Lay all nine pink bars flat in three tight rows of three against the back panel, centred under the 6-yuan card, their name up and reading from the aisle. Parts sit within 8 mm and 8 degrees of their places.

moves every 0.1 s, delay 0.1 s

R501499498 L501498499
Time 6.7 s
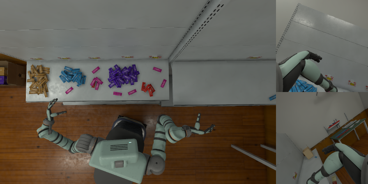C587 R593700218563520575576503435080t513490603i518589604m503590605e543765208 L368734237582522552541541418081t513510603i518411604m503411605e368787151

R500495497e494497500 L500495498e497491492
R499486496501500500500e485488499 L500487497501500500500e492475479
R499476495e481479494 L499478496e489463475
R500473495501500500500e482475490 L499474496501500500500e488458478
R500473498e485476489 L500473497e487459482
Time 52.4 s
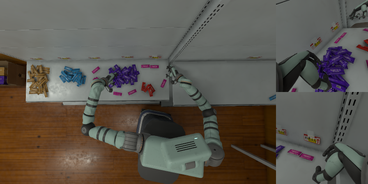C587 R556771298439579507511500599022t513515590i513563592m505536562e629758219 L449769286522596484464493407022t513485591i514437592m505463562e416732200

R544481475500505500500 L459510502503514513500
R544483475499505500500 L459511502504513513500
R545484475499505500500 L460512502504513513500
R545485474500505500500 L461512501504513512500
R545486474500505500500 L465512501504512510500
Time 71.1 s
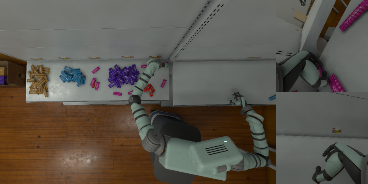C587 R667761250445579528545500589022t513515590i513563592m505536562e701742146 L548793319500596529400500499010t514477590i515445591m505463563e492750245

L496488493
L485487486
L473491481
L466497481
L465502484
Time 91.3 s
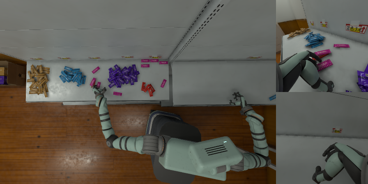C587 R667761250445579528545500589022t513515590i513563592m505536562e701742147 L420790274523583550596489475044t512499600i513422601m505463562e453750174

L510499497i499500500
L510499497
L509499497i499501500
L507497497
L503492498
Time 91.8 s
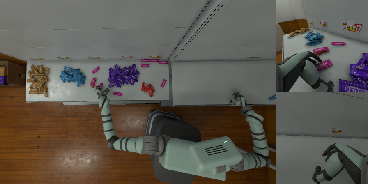C587 R667761250445579528545500589022t513515590i513563592m505536562e701742147 L425790272523583550596488475044t512499600i512422601m505463562e454752171

L499486500t500498498i500503497
L497485499501500500500t500493492i500508490
L495488497503500502500t501488491i501511491
L494492496504500503500t501489493i501510494
L493496495505500504500t500501501i500499500
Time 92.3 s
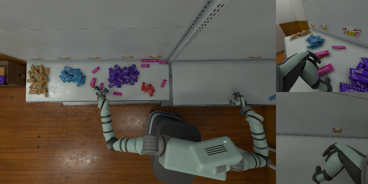C587 R667761250445579528545500589022t513515590i513563592m505536562e701742147 L423784272522582552596491475030t513490593i513432592m505463562e453750170

L492498494506500505500t500496498i501505498m500500498
L493498494505499504500t500499498i500502499m499500500
L495499496504499503500t500495497i500505499m500500499
L497499498t500494498i500505499m500500498
L499499499501500501500t500499500i500500501m500500501
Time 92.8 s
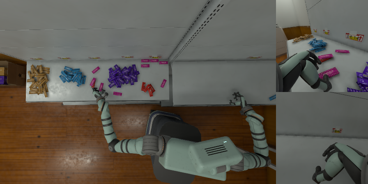C587 R667761250445579528545500589022t513515590i513563592m505536562e701742147 L419784270516579559597500475021t513484590i514438591m505463561e456753166

Li500500501m500500501
Li500498501m500500502
hold
L500498499
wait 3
L500500500
L500502501500501500500
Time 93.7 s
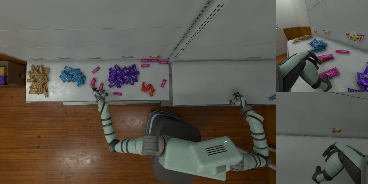C587 R667761250445579528545500589022t513515590i513563592m505536562e701742147 L419784270515579560597500475022t513485591i514437592m505463563e456753166

L500508505500502500500
L501513508500503500500
L501515508500503500500
L502514507t501498500i500503500
L502511504t501495500i500505500
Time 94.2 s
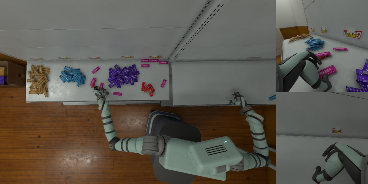C587 R667761250445579528545500589022t513515590i513563592m505536562e701742147 L420791274518579559596500471022t513485591i514437592m505463563e457755170

L501507501i501505500
L500503500t501496500i501505500
Li500505500
Lt500498500i500505500
Lt500497500i500501500
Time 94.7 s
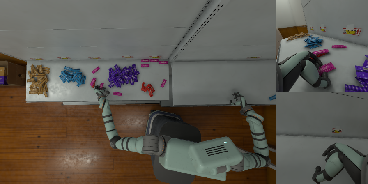C587 R667761250445579528545500589022t513515590i513563592m505536562e701742147 L420793274518579559596501471013t514480591i515444592m505463562e458756171

Lt499501500i500502499
Lt500498499i501504498m500500499
Li501505498m500500498
Lt500496499m500500497
Li501506498
L500500499t500496498m500500497
L500497499t500495498i501507498
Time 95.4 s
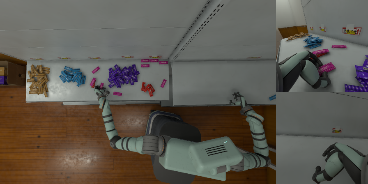C587 R667761250445579528545500589022t513515590i513563592m505536562e701742147 L420793275518579559596501471012t515479591i515445592m505463559e458756171

L501491500t500494497m500500497
L503484501500501500500t500495498
L513476503500505500500t499498499i500505498m500500498
L524473507500508500500t499499499
L535475512500512500500
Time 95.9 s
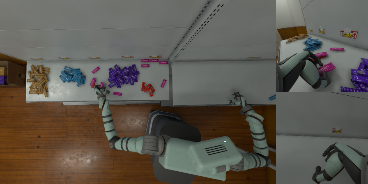C587 R667761250445579528545500589022t513515590i513563592m505536562e701742147 L423787276520579558595500468012t515478591i514445593m505463555e456754170

L543479515501515499500t500498499m500500501e491488506
L547483517500516499500t500497498i501506497e492489509
L549485517500516500500t500496498m500499499e493492513
L549487517500516500500i501507497
L549490517500517499500t499495498
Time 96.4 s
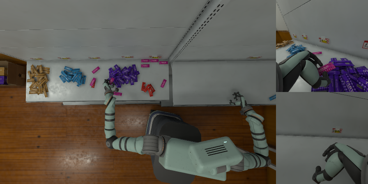C587 R667761250445579528545500589022t513515590i513563592m505536562e701742147 L447777284534579551583501444012t515478591i514445593m505463555e452748174

L550492518500517499500i501508496m500500499
L550493518500517499500m500500499
L550495517501517499500
L551497518501518500500
L551499518500518500500
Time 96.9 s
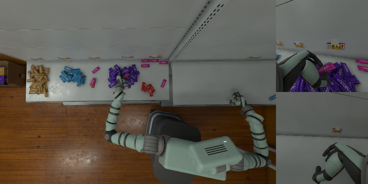C587 R667761250445579528545500589022t513515590i513563592m505536562e701742147 L478774295549579536559500419012t515478591i514445592m505462553e450747190

L550500518500517499500
L550503518500517499500
L550505518500517499500
L550506518500517500500
L549508517500516500500
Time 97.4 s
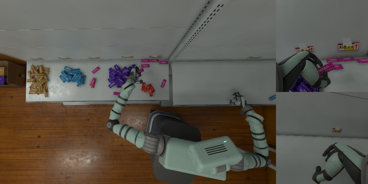C587 R667761250445579528545500589022t513515590i513563592m505536562e701742147 L503776304558579520533500405012t515478591i514445592m505462553e454748205

L548512517501516499500
L545514516501515499500e529514530
L536514513500512500500
L526513509500508500500
L514508504501504500500
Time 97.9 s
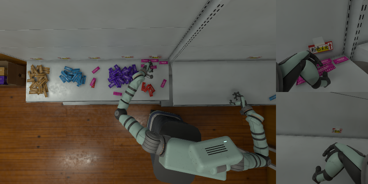C587 R667762250445579528545500589022t513515590i513563592m505536562e701742146 L529784313561579502503500400012t515478591i514445592m505462553e469754224

L506503501501502500500t500496498i501507497
L502500500500501500500t500498499i501505498
Lm500500501
Lm500501502
hold
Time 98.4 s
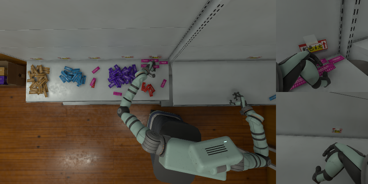C587 R667761250445579528545500589022t513515590i513563592m505536562e701742146 L532786314561579500500500400012t515479591i514445593m505463554e470755225

Lm500500502
hold
L499499499
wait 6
L499500498
L499502498
L500508501
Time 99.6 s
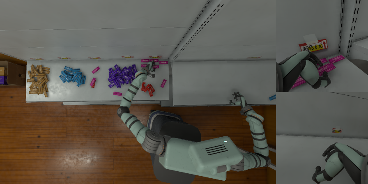C587 R667761250445579528545500589022t513515590i513563592m505536562e701742146 L532787314561579500500500400012t515479591i514445593m505463556e470755224

L500513504
L500513504
L500509503t499499499i500503499
L500504501t500499500i500501500
L499501500t500501500i500499500
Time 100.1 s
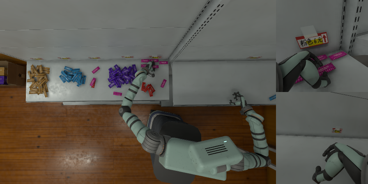C587 R667761250445579528545500589022t513515590i513563592m505536562e701742146 L532793316561579500500500400012t515479591i514445593m505463556e473757225

Lt500502500i500498500
Lt500502500i500497500
Lt500503500i500497500
Lt499506500i499493500m500500501
Lt499504499i499493499m500501504
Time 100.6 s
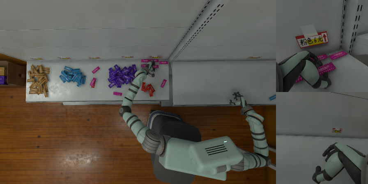C587 R667762250445579528545500589022t513515590i513563592m505536562e701742146 L532793316561579500500500400017t515482591i515442592m505463556e473757225

Lt499501499i499494499
Li499496499m500500504
L500498500i499497500m500500503
L500496499t500499500
L500491496
L500487492500499500500t500501500
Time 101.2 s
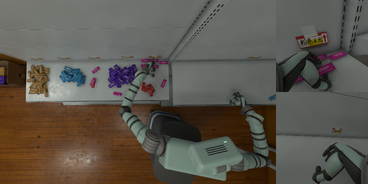C587 R667762250445579528545500589022t513515590i513563592m505536562e701742147 L532792315561579500500500400022t514484590i513435591m505463562e472757225

L503485486500494500500i500501500
L505486481500489500500
L507488478500486499500
L509491477500483499500i500501500
L510493477500482500500
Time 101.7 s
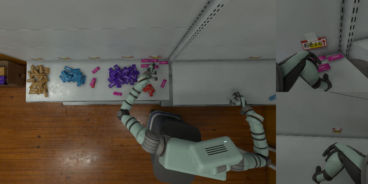C587 R667761250445579528545500589022t513515590i513563592m505536562e701742146 L534786308561579509515500401022t514485590i513436591m505463562e470759218

L510493478500481500500
L510494478500481500500
L509495477500482500500
L509497477500482500500
L510497477500481500500
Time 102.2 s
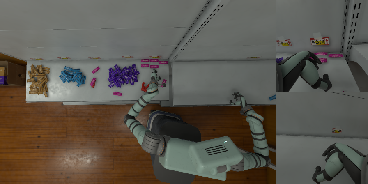C587 R667762250445579528545500589022t513515590i513563592m505536562e701742147 L539783296553579530549500413022t514485590i513437591m505463562e482773207

L511498477499481500500
L511499478499482500500
L510500478500482500500
L510500477500482500500e535509485
L510502478499483500500e527505491
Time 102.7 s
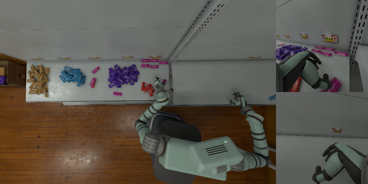C587 R667762250445579528545500589022t513515590i513563592m505536562e701742147 L543782284539579548577500436022t514485590i513437591m505463562e503783196

L510503481499484500500e525503491
L507502487500489500500e520502492
L503501493500495500500
hold
hold
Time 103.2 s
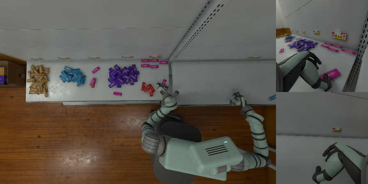C587 R667762250445579528545500589022t513515590i513563592m505536562e701742147 L547783276527579556590500457022t514485590i513437591m505463562e515785191

hold
L500499499
hold
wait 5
L498499500
hold
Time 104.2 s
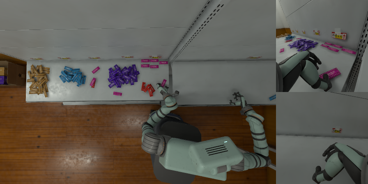C587 R667762250445579528545500589022t513515590i513563592m505536562e701742147 L547784276527579556590500457022t514485590i513437591m505463562e515785191

hold
L499499499
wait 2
L500500500
L500502501
L502507504500501500500
L504513507
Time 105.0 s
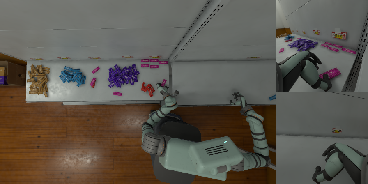C587 R667762250445579528545500589022t513515590i513563592m505536562e701742147 L547785277527579556590500457022t514485590i513437591m505463562e514785191

L504515508500501500500
L503515507t500499500i500502500
L502512504t500496500i500505500
L501508502
L500503501t500496500i500505500
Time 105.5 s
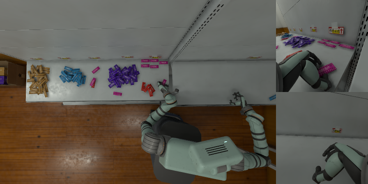C587 R667762250445579528545500589022t513515590i513563592m505536562e701742147 L550793281527579555590500456019t514483590i514440591m505464562e512785193

L500502500t500497500i500505500e497499504
Li500505500
Lt500498500i500505500
Lt500501500i500501500
Lt500499499i500502499m500500501
Lt500498499i500503498m500500499
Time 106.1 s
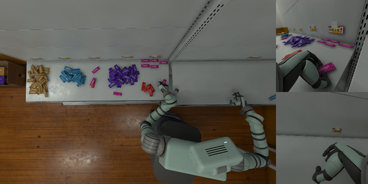C587 R667762250445579528545500589022t513515590i513563592m505536562e701742147 L550793281527579555590500455013t514480590i514445592m505463560e512784194

Lt501496499i501504498m500500498
Lt500496499m500500498
L499500500i501505499m500500498
L499498500t499496499m500500497
L499493500t499495498i501507498
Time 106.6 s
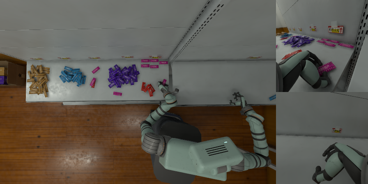C587 R667762250445579528545500589022t513515590i513563592m505536562e701742147 L550793281527579555589500455012t515479591i515445591m505463557e512785194

L499487499500501500500
L499484498500504501500t500497498i501505498m500500498
L499484499500508502500t499499499i500504499m500499498
L498488499499512503500m500499500
L498492500499515504500i500504498m500500501e477496510
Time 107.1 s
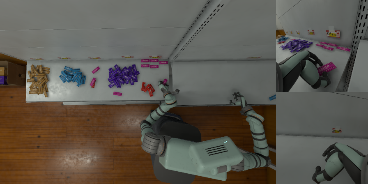C587 R667761250445579528545500589022t513515590i513563592m505536562e701742147 L550787281530580552585502447012t514478591i515445592m505463554e512784195

L499494502500516504500t500499499e473494513
L499495504500517504500e473493513
L499496506499517504500e473491515
L499496509500517504500m500500501e472488518
L499497513501517504500e472485521
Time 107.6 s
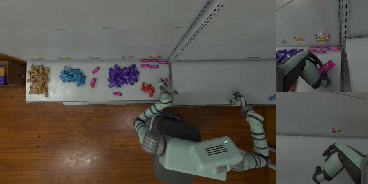C587 R667761250445579528545500589022t513515590i513563592m505536562e701742147 L550785283539584539561508421012t514479591i514445592m505463555e495780203

L499499517501517504500t500498498e473483523
L499499521500517504500t500497498i501505498m500500499e475480525
L499499524501516503500e477478527
L499499528502516503500t499496498i501506497m500500498
L499500531502517504500i501507497
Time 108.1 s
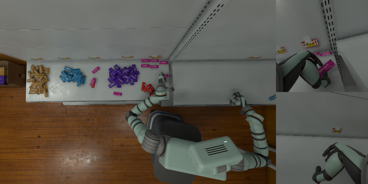C587 R667762250445579528545500589022t513515590i513563592m505536562e701742147 L550785296543586527533514406012t515478591i514445592m505463555e481769217

L499501534502517504500t499495498m500499498
L499501535502517503500
L499502532502515502500
L499502528502512502500
L499501518502507501500
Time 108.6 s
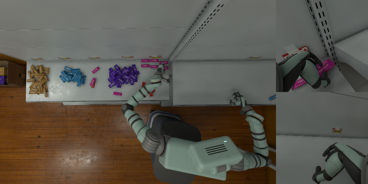C587 R667762250445579528545500589022t513515590i513563592m505536562e701742147 L550787312544588518505518402012t515478591i514445592m505462553e478758229

L500500507501503500500
L500499502t499497498i501506497
Lt499499499i501504498m500501501
Lm500501502
hold
